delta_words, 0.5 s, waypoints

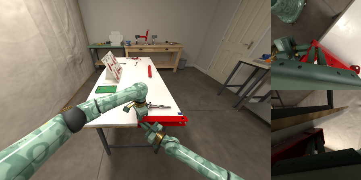R 36 494 350, -73 -1 69, -69 2 -73, 10. L 22 458 353, 1 100 0, -43 0 90, 10. Base. Head 0 35. Camera 531, 0 57 82, 100 0 0

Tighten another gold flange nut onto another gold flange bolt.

R right 0 tipaway 0 close 10 L down 1 away 2 cw 28 open 15 B500500500
